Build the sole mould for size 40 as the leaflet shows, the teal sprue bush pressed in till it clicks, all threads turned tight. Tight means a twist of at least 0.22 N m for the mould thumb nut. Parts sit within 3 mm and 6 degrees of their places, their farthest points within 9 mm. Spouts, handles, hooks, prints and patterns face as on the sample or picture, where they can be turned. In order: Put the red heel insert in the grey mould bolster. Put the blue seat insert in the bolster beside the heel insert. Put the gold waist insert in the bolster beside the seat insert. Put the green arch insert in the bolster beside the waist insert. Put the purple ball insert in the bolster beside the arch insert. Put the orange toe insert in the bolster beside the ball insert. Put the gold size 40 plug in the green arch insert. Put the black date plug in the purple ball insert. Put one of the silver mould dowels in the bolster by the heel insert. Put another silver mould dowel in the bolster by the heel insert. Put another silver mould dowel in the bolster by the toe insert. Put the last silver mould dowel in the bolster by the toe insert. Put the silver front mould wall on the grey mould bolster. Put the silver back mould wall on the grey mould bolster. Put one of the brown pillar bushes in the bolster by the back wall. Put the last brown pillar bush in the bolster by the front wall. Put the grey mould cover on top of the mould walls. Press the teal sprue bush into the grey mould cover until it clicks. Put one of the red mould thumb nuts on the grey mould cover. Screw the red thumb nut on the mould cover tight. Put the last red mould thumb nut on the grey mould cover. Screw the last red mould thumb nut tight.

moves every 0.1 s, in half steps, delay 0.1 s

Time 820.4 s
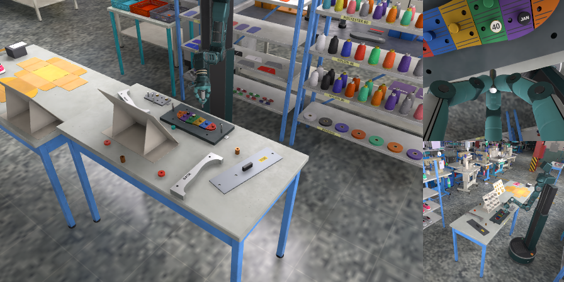C538 R491766687500600501483499599004t500489651i509505652m491505652e507727762

R598500440498470498500
R598500440500472500500
R594500443500474500500
R584500448498478498500
R568498460498482498500
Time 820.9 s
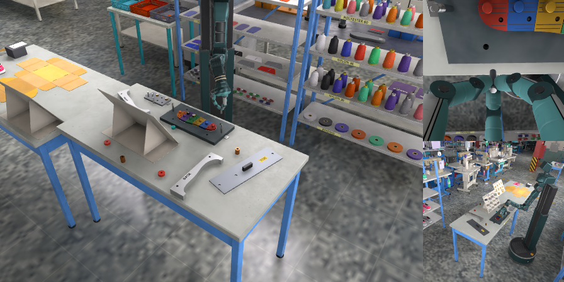C538 R516766671499600501458499591004t500489651i509505652m491505652e512724749

R547498472500488498500
R526498485500494498500
R509500495
hold
Ri479487485m520487486
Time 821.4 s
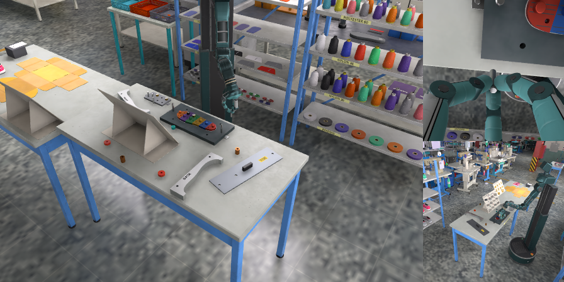C538 R525766666500600501451499587004t500489651i509505652m491505652e514722745

Ri479487485m520487486
Ri480487485m520487486 B503500495
Ri480487485m520487486 B512500482
R498500498i480487485m520487486 B523499465
Ri480487485m520487486 B533499455
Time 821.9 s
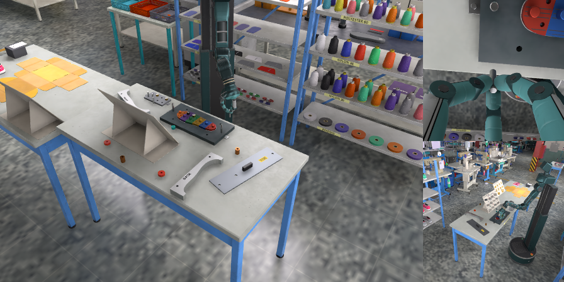C538 R518765663500600500456500590004t500489651i509505652m491505652e510722741

Ri480487485m520487486 B539499453
R498504492i480487485m520487486 B539499452
Ri480487485m520487486 B533500457
Ri480487485m520487486 B524500470
Ri480487485m520487486 B511501487
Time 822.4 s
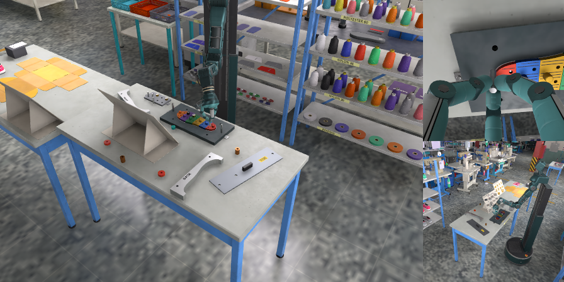C538 R492766643501600501474499597004t500489651i509505652m491505652e500722723

R504494509i480487485m520487486
Ri480487485m520487486
Ri480487485m520487486
Ri480487485m520487486
Ri480487485m520487486
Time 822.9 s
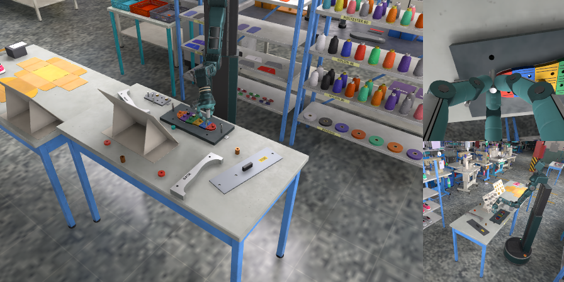C538 R491765644500600500475500597004t500489651i509505652m491505652e500722723

Ri480487485m520487486
R500500500i480487485m520487486
Ri480487485m520486486
Ri480487485m520486486
Ri480487485m520486486
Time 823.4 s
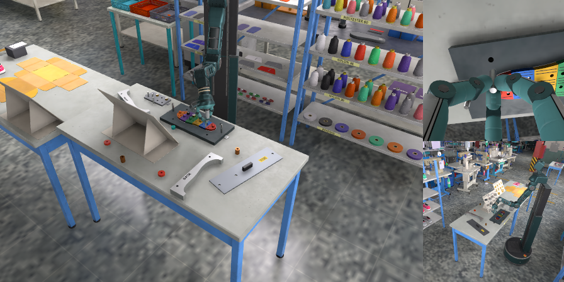C538 R490766643500600500475500597004t500489651i509505652m491505652e500722723

R501500497i480487485m520486485 B500500500
R502494495i480487485m520486485
R504504494502500499500i480487485m520486485
R505538496502498499500i480487485m519486485
R504564499502498499500i480487485m519486485
